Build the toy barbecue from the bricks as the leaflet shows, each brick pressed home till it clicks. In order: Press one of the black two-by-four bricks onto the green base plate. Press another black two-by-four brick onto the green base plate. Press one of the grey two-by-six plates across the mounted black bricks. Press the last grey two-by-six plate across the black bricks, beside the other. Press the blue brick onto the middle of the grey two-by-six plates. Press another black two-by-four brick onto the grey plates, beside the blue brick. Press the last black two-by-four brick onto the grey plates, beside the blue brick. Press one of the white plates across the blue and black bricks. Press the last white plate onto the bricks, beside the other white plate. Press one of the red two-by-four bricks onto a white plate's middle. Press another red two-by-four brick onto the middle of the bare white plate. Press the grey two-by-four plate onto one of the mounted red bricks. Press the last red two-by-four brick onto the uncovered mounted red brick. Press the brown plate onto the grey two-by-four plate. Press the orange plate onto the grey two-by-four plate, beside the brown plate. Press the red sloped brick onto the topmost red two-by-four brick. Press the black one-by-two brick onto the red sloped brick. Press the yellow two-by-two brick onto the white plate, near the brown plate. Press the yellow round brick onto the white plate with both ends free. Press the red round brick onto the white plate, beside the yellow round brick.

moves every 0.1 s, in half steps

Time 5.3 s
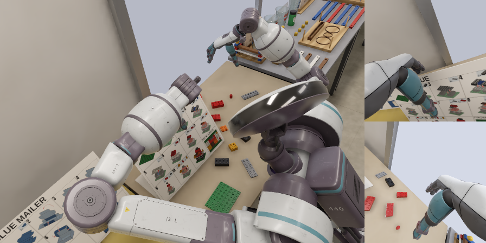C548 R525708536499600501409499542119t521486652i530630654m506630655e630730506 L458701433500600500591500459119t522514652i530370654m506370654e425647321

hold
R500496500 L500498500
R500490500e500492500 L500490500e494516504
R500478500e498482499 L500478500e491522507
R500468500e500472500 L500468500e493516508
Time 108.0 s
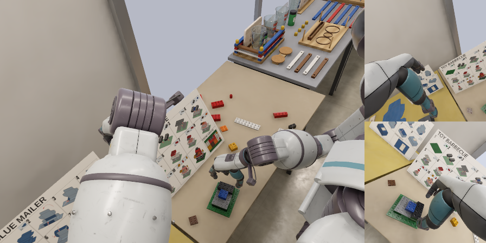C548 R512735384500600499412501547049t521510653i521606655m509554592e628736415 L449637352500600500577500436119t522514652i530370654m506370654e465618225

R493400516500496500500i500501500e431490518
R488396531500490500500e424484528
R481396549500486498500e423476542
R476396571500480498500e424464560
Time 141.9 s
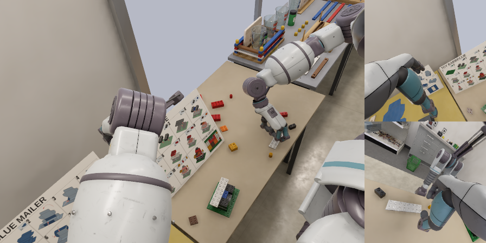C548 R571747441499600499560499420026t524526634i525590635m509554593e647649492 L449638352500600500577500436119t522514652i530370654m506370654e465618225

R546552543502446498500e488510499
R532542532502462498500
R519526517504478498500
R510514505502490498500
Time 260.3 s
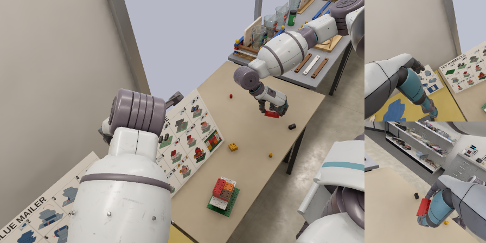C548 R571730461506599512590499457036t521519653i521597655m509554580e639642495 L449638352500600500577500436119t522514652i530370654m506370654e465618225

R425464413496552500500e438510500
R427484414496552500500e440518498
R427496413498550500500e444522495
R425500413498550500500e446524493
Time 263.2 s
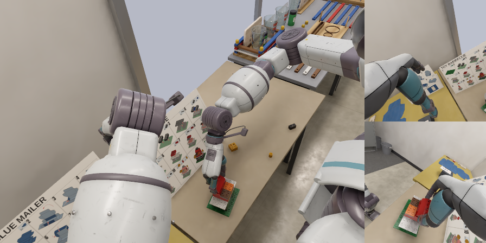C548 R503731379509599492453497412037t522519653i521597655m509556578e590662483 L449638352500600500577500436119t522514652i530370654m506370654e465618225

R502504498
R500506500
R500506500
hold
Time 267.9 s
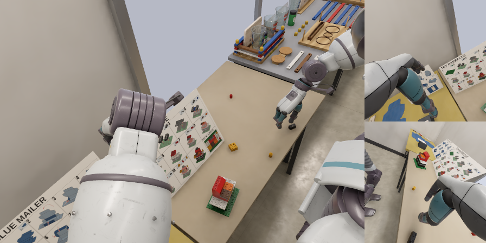C548 R587739453498600497409497458025t521526653i522590655m509555593e704626471 L449638352500600500577500436119t522514652i530370654m506370654e465618225

R582564571504518500500
R567548558504514500500
R542530537502510500500
R521514519
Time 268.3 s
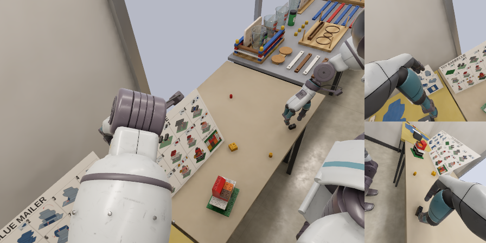C548 R599748463497600499406497467025t521526653i522590655m509555593e709622466 L450637352500600500577500436119t522514652i530370654m506370654e465618225

R506504506
hold
hold
hold
R500508500
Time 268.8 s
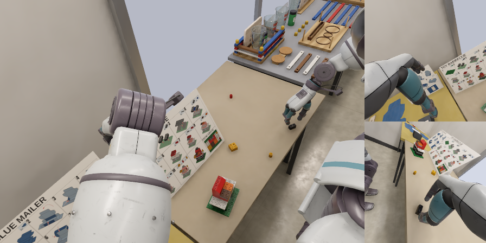C548 R599748464497600499406497467025t521526653i522590655m509555593e709622466 L449638352500600500577500436119t522514652i530370654m506370654e465618225

R498516500500502500500
R498524500500504500500
R498524500500504500500
R500524500500504500500
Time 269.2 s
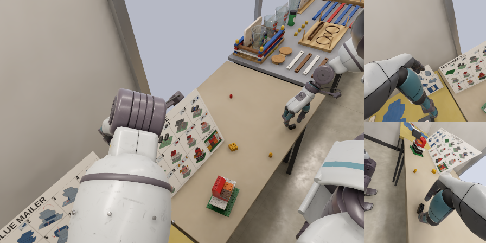C548 R599752464497600499405497468025t521526653i522590655m509555593e708624468 L449638352500600500577500436119t522514652i530370654m506370654e465618225

R498520500t500503500i500499500
R498516500t500506500i500496500
R500510500
R500506500t500505500i501495500
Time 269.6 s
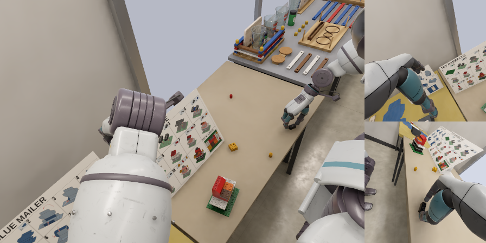C548 R599756464497600499405497469019t522531653i522587655m509555593e706625469 L449638352500600500577500436119t522514652i530370654m506370654e465618225

R500502500t500504500i501495500
Rt500504500
Rt500504500i500496500
Rt500502499i500497499
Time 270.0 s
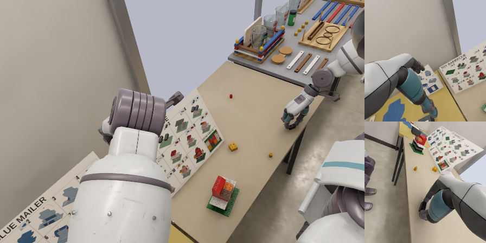C548 R599756464497600499405497469014t522534653i523583655m509555593e706625469 L449638352500600500577500436119t522514652i530370654m506370654e465618225

Rt501509497i501490497m500500497
Rt501516495i502484495m500499496
R498498500t501518495i502483495
R496496498m500500496
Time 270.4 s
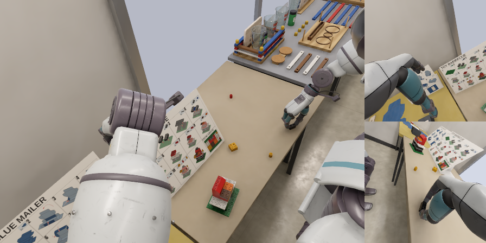C548 R599756464497600499405497470012t521535652i523581654m509554589e706625469 L449638352500600500577500436119t522514652i530370654m506370654e465618225

R488486491500498500500m500500496
R477470481500496500500t502517496m500500496
R462448468500492500500m500500496
R447428453500488498500
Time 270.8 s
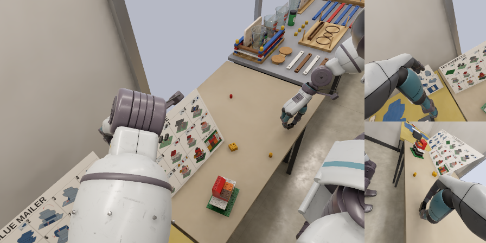C548 R593748459497600499406497466012t521535653i523582654m509554584e706625469 L449638352500600500577500436119t522514652i530370654m506370654e465618225

R431410442500484498500m500500496
R422402435500484500500
R418402431498484500500m500501497
R418410431498482500500
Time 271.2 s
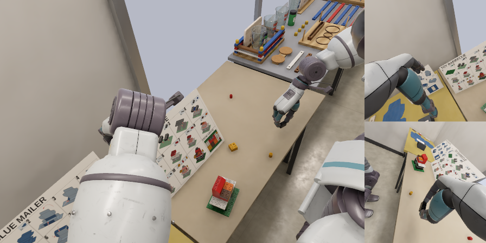C548 R578729446498600499410498456012t521535653i523582654m509555580e703626472 L449638352500600500577500436119t522514652i530370654m506370654e465618225

R418426431498482500500
R418446433500482500500e425530550
R418466431500482500500
R414480429500480500500
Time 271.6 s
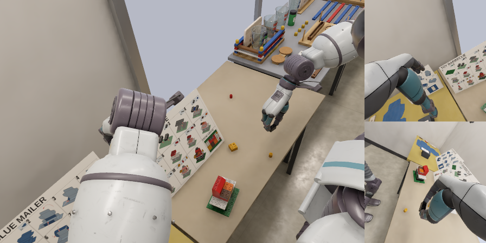C548 R562719432498600499417498445012t521536653i523582654m509555580e690632480 L450637352500600500577500436119t522514652i530370654m506370654e465618225

R412490427498480500500
R418500431498484500500
R420500431498484502500e378542535
R420500431500484502500e374534531
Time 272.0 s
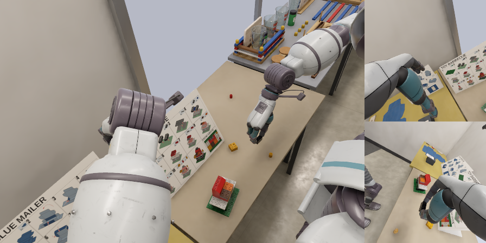C548 R545719418499600498424498435012t521536653i523582654m509555580e665641490 L449638352500600500577500436119t522514652i530370654m506370654e465618225

R420498431500482502500e370532524
R420500429500482500500e369534516
R420502431500482500500e369534508
R418498431500482502500e370528502
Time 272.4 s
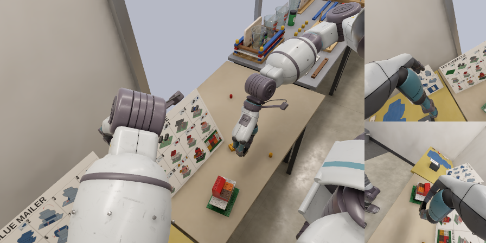C548 R529719404500600498433498426012t521536653i523582654m509555580e638648493 L449637352500600500577500436119t522514652i530370654m506370654e465618225

R420500431500482502500e370526494
R420500431500484500500e372522488
R420498433500484500500e377518481
R424500433498484500500e383516475
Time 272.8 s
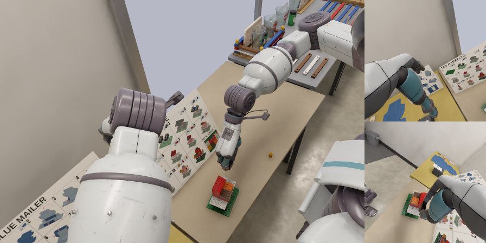C548 R513719390500600498442498418012t521536653i523582654m509555580e611652491 L449637352500600500577500436119t522514652i530370654m506370654e465618225

R431500440498484502500e397514474
R443502451500488502500
R458508465500492502500
R475514478500494502500
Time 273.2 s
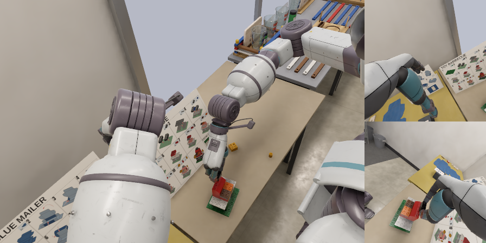C548 R502719381500600498449498414012t521536653i523582654m509555580e593655486 L449638352500600500577500436119t522514652i530370654m506370654e465618225

R489524489
R498528496
R500524500
R500516502
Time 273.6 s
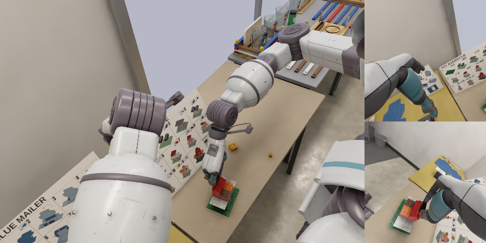C548 R501724380500600497450498414012t521536653i523582654m509555580e592658485 L449638352500600500577500436119t522514652i530370654m506370654e465618225

R500508500
hold
hold
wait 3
R500504500
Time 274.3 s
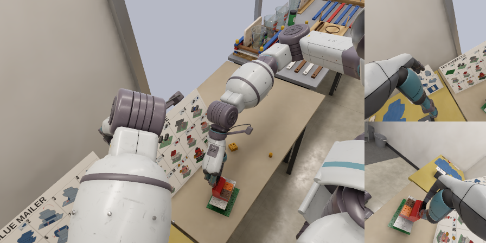C548 R501725380500600497450498414012t521536653i523582654m509555580e592658485 L449638352500600500577500436119t522514652i530370654m506370654e465618225

R500506500
R500508500
R500506500
R500506500t503517495i502484496m500501499
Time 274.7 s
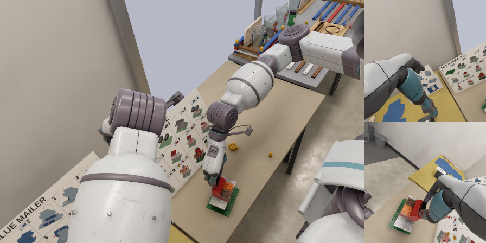C548 R501726380500600497450498414012t521535653i523582654m509555580e592659484 L449638352500600500577500436119t522514652i530370654m506370654e465618225

R500504500
hold
hold
R500510500
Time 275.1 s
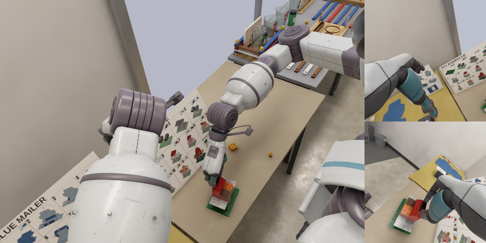C548 R501727380500600497450497414013t522536653i523582654m509556579e592659484 L449638352500600500577500436119t522514652i530370654m506370654e465618225

R500516500
hold
R500508500502502500500
hold
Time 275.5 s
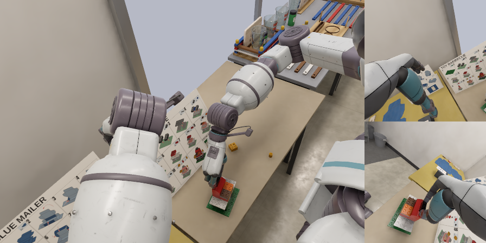C548 R501727380499600497449497414013t522536652i523582654m509556579e592660484 L450638352500600500577500436119t522514652i530370654m506370654e465618225

hold
hold
R500504500t501508498i501492498
R500498500t500501500i500500501
R500498500t500499500i500501500
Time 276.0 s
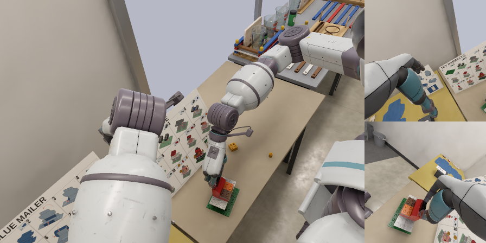C548 R501727380499600498449498414015t521534653i523583655m509556579e592660484 L449638352500600500577500436119t522514652i530370654m506370654e465618225

R500498500
R500498500t500500499i500500499
R500496500t500499500i500501500
R500490500t500496500i499504500e498488502
R500484502t500498500i499502500e500484504
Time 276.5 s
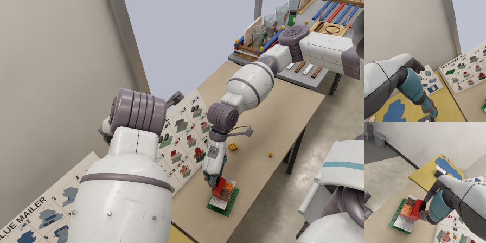C548 R501726380500600498449498414018t521532653i523585654m509556579e592659484 L449637352500600500577500436119t522514652i530370654m506370654e465618225

R504468508500502502500t500495500i499504500m500499503e508478508
R509458517500506502500t500496500m500499507
R518462539502512504500t500496501i499503500m500500507
R526482560504518506500i500502500m500500507
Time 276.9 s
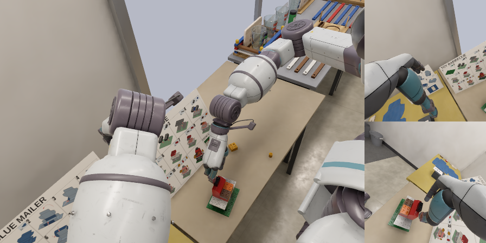C548 R503719384498600499446498416024t521528653i522589655m509555585e596655487 L449638352500600500577500436119t522514652i530370654m506370654e465618225

R537512584506526508500m500500507
R542534599507532510500m500500503
R546554609509536511500m500500503e627510516
R547566611512536509500m500500502
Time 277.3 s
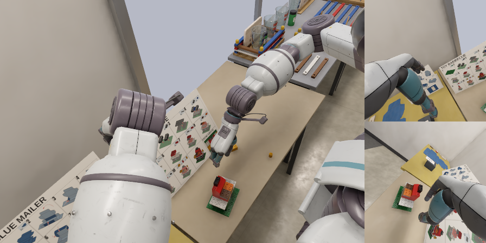C548 R510724403491600504429497429026t521526653i522590655m509555590e619655491 L449638352500600500577500436119t522514652i530370654m506370654e465618225

R548576609512536509500
R546580607513534509500m500499502
R544576605513534509500
R542568601514532507500
